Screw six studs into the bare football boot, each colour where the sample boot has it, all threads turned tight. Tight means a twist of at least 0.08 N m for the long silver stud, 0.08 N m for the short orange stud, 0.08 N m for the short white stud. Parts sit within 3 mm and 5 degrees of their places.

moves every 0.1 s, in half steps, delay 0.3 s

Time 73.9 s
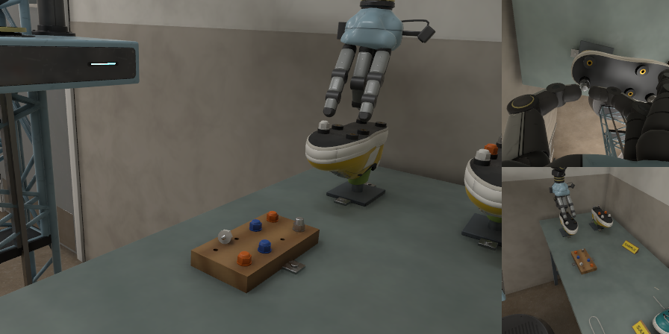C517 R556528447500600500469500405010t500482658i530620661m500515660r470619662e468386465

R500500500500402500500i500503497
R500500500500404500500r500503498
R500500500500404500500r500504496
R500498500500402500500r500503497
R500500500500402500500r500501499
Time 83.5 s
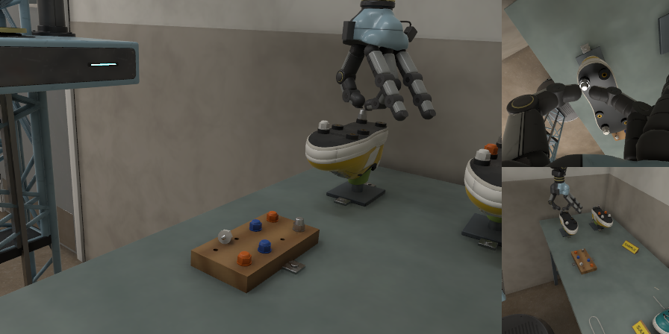C517 R557528447500600500549500413010t500482658i530624657m500515660r470624658e469383454

R501500502500402500500
R500500500500404500500
R499500498500404500500
R498500501500402500500
R500500500500402500500
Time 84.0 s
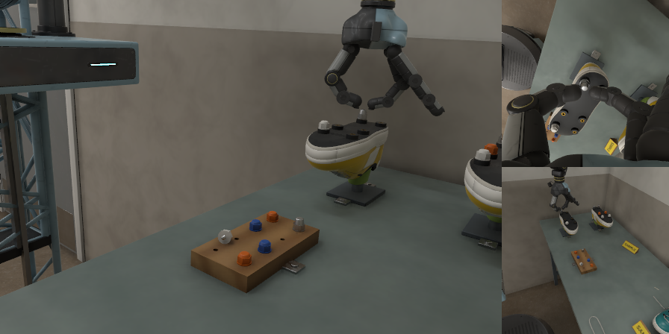C517 R557528447500600500599500486010t500482658i530624657m500515660r470623658e470382443

R499500498500404500500
R499500498500404500500
R498500501500402500500
R498500501500402500500
R499500498500404500500e505504461
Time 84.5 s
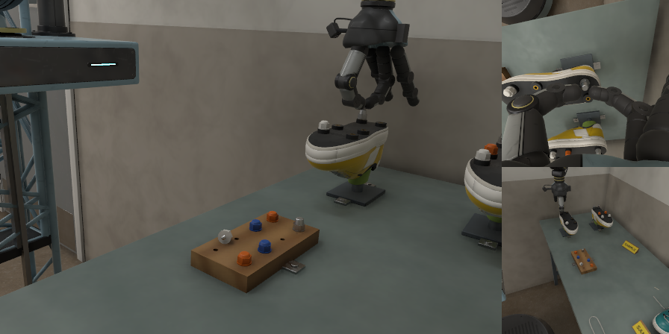C517 R557528447500600500572500570010t500482658i530624657m500515660r470623658e472382432

R499500498502404499500
R500500500502402499500
R499500498500402500500
R499500498500402500500
R499502498500404500500
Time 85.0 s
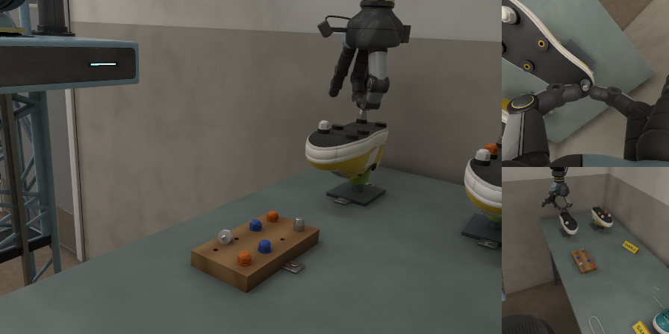C517 R556528447500600500489500599010t500482658i530624657m500515660r470623658e473383421

R499502498500404500500e506514462
R500502500500402500500
R500504500500402500500
R500504497502404499500
R500504500502404499500
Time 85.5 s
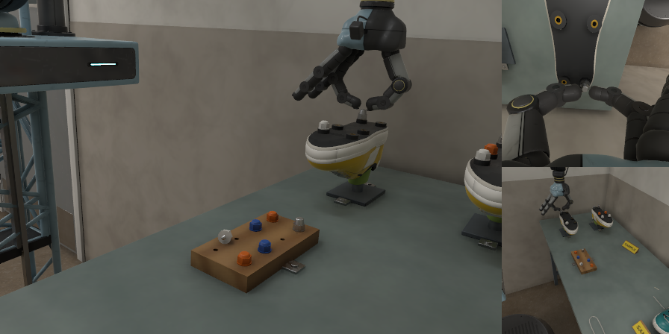C517 R556529447500600500414500552010t500482658i530624657m500515660r470623658e475387409

R500504500500410500500
R500502500500442500500
hold
hold
R500500500
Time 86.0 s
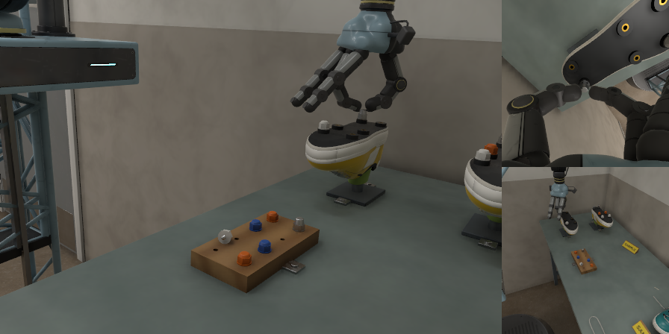C517 R556530447500600500408500460010t500482658i530624657m500515660r470623658e478393395

hold
hold
Rt500503500m500497500
R500500500500502500500t500505500m500495500e501504492
R500500500500508500500m500495500e502506486
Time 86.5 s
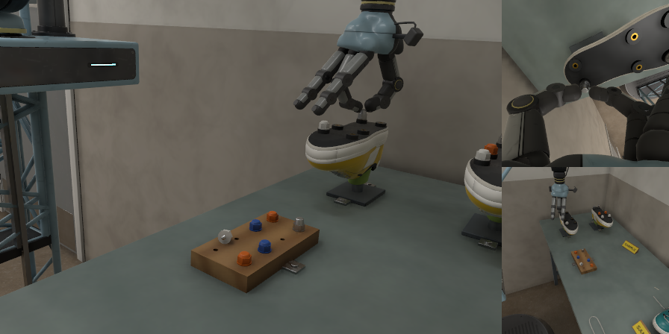C517 R556530447500600500410500457010t500482658i530624657m500515660r470623658e478393395

R499500498500516500500t500504500m500495500e501504489
R499500498500532500500t500501499m500496498r500501499
R497502500500552500500t500507495i500496504m500488492r500498502e494482531
R498502501500572500500t500512492i500493506m500480486r500494505
R500502500500588500500t500514491i500493506m500478485r500491507
R500500500500596500500i500492506r500491507
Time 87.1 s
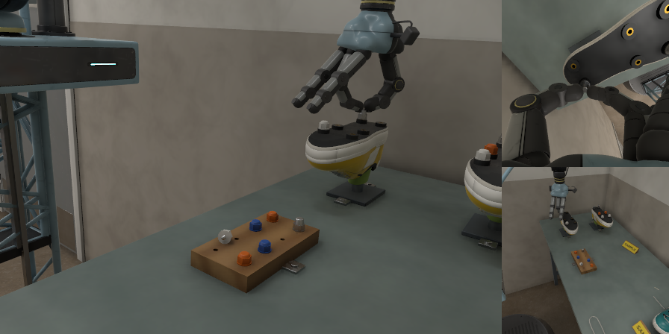C517 R556530447500600500405500469004t500485659i530624657m500512661r470623658e478394394

R500500500498596501500i500492506m500477485r500494505
R500500500501596502500t500514491i500492506r500497502
R500502500501598502500i500492505
R500502500500600500500i500493505r500498501
R500502500498600501500i500495503r500497502
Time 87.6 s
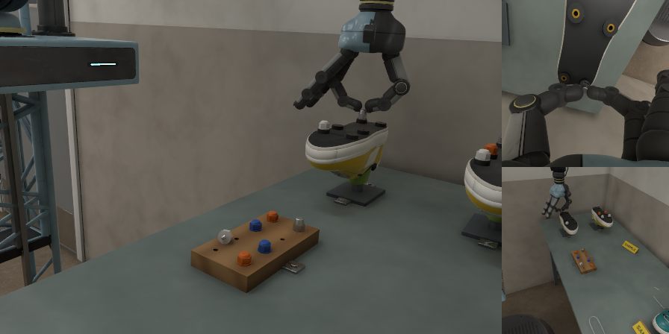C517 R556530447500600500411500546004t500485658i530614666m500512661r470610669e476388406

R500502500500600500500i500496502r500497502e494488553
R502502499500600500500i500499500r500497502
R502502499500600500500i500498501r500499501
R502500499501600502500i500496502
R502500499501600502500
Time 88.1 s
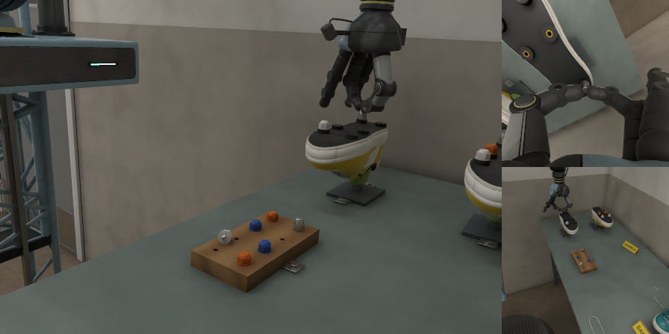C517 R556530447500600500484500599004t500485658i530604672m500512661r470606671e474384418

R502502499500600500500r500502499
R500502497498600501500i500497501
R500500497498600501500
R500500497500600500500i500497501
R500502497500600500500i500496501
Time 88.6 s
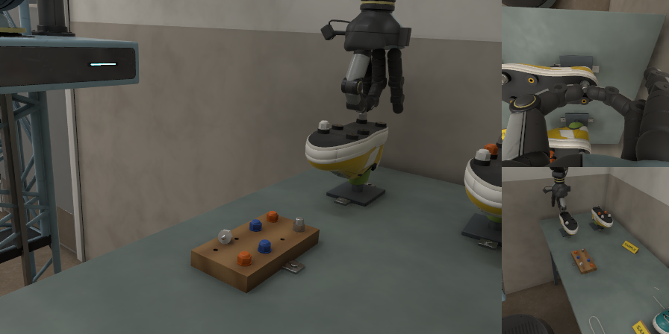C517 R557530447500600501570500571004t500485658i530600674m500512661r470606672e473382430

R500502497500600500500
R500500497500600500500e493502549
R499500496500600500500
R498502497500598500500
R498502497500598500500
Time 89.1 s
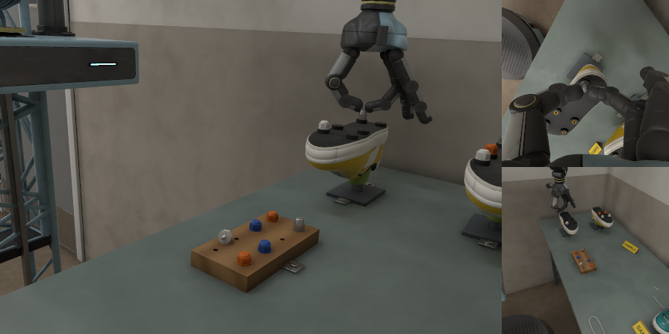C517 R557530447500600500599500486004t500485658i530594676m500512661r470606671e471382441

R498502497498600501500
R498502497500600503500
R498502497501600502500
R498502497500600500500
R497502500498600501500
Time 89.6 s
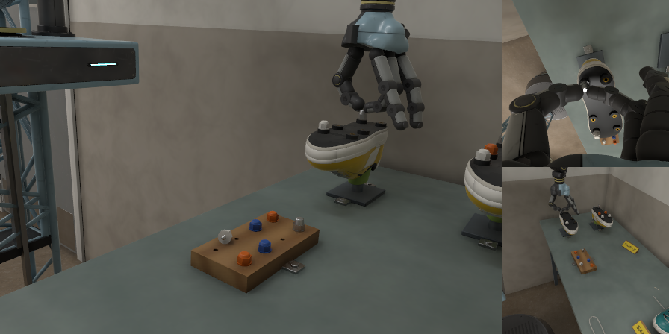C517 R557529447500600500548500412004t500485658i530594676m500512661r470606671e470384453

R497502500498598501500e495518555
R497502500500596500500
R497502500500596500500
R499502498501596502500
R499502498500594503500
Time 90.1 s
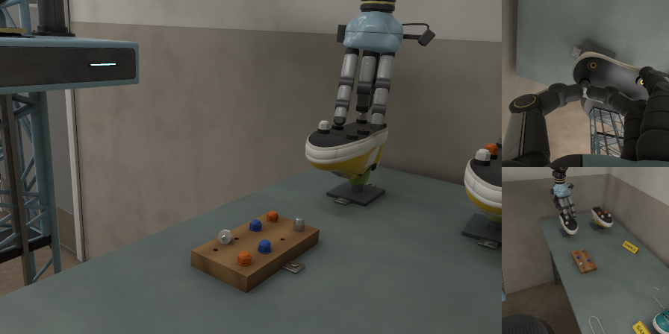C517 R557529447500600500458500409004t500485658i530594676m500512661r470606671e469387465

R500502500498594501500
R500502500500590500500
R500502500500556500500
R500502500500520500500
hold
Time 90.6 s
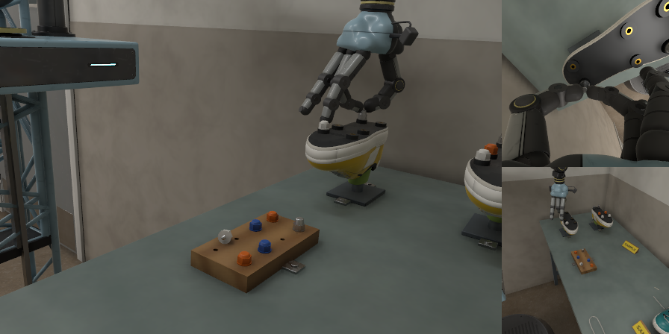C517 R556529447500600500401500484004t500485658i530594676m500512661r470606671e468393480

hold
R500500500t500511494m500482489
R499498498500494500500t500504498m500493497r500501500
R499496498500484500500t500499500m500501500
R500496500500472500500e501494492
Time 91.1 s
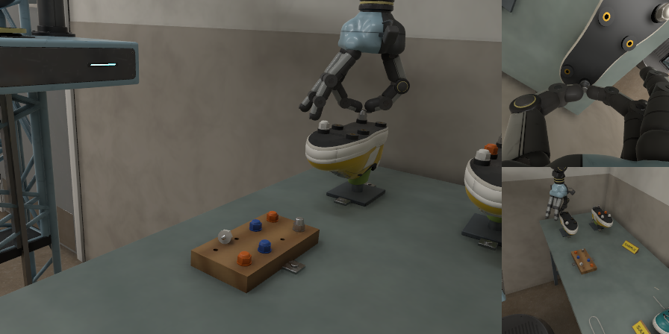C517 R556529447500600500400500501004t500485658i530594676m500512661r470606671e467394481

R500494500500444500500t500499500m500502500r500500501
R500494500500416500500t500497500i500509496m500504500r500505497
R500496497500404500500t500498500i500519490r500511492
R500498497500402500500i500518490m500502499r500512491
R500500500500402500500i500516490r500507494
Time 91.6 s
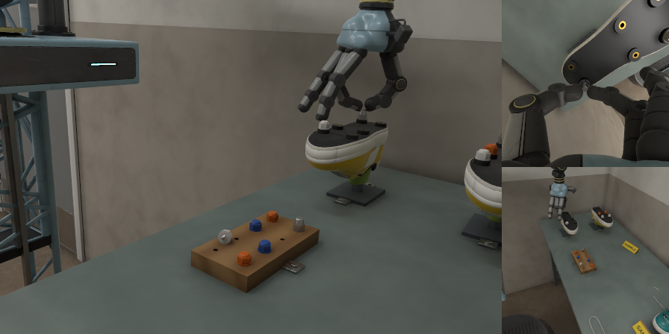C517 R556529447500600500405500469006t500484658i530595676m500513661r470607671e467392478

R500500500500402500500i500513491r500505496
R500498500500402500500i500510492r500506495
R500498500502402499500e503488459
R502498499502402499500i500503497r500505496
R500500500500402500500r500505496
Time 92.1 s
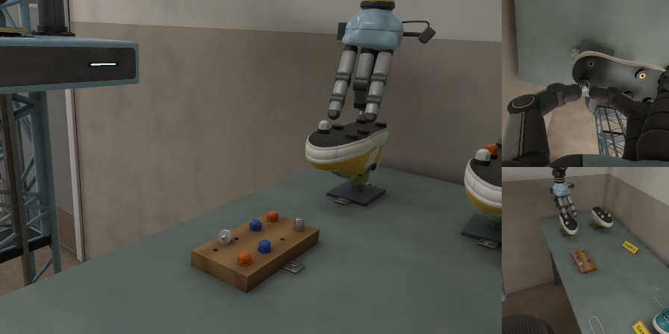C517 R556528447500600500466500406010t500482658i530620661m500515660r470615665e468386465

R500500500500402500500r500505496
R500500500500404500500r500505496
R500498500502404499500
R500498500502402499500
R499500498500402500500r500502498
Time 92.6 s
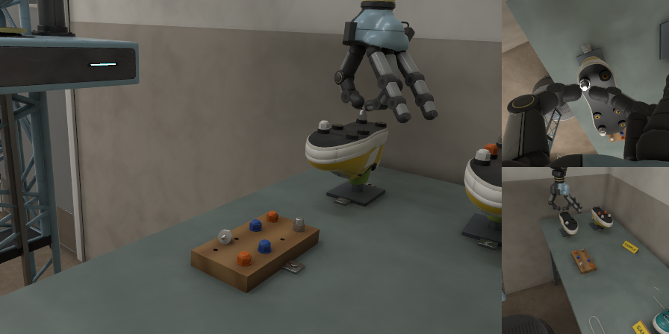C517 R557528447500600500555500416010t500482658i530624657m500515660r470622660e469383454

R500500500500402500500
R500500500500404500500
R500500500500404500500r500503497
R498500501500402500500
R498500501500402500500
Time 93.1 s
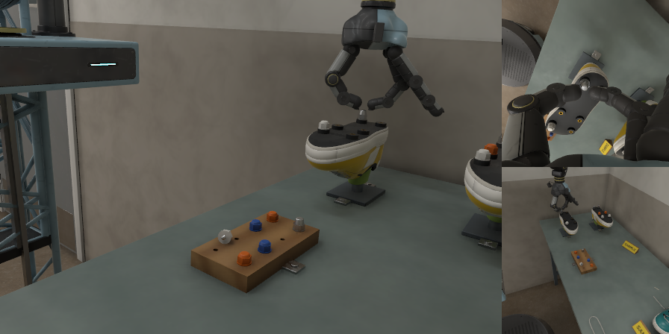C517 R557528447500600500600500492010t500482658i530624657m500515660r470623659e471382442

R499500498502402499500
R499500498502402499500e504502463
R499500498500404500500
R498500501500404500500
R500502500500402500500
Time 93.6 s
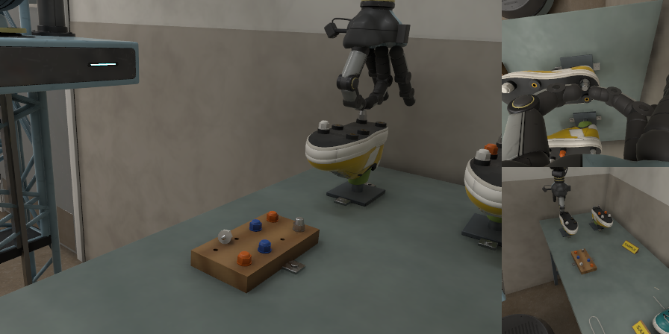C517 R557528447500600500567500575010t500482658i530624657m500515660r470622659e472382431

R499504498500402500500
R498504501500402500500
R500504500500404500500
R499504498502404499500
R499504498502412499500
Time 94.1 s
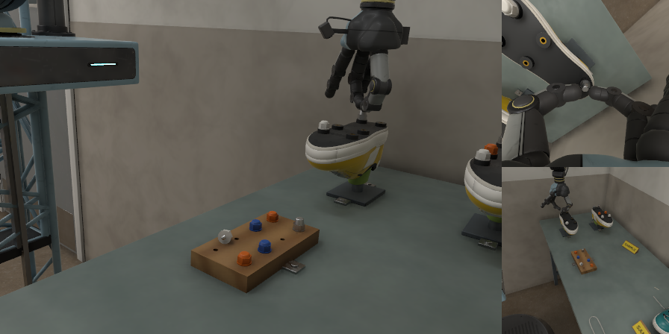C517 R556529447500600500482500598010t500482658i530624657m500515660r470622659e474384420

R499502498500446500500
R500500500500482500500
hold
hold
Rt500502500m500498500r500502498
